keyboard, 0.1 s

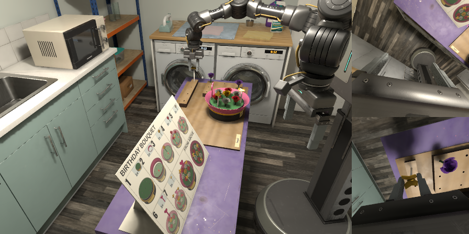R 82 624 1412, 0 100 0, 96 0 -27, 33. L 292 391 501, 0 100 0, -11 0 99, 110. Camera 739, -2 57 82, 100 4 0

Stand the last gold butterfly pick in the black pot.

R> d1 r13 s2 q1 x6
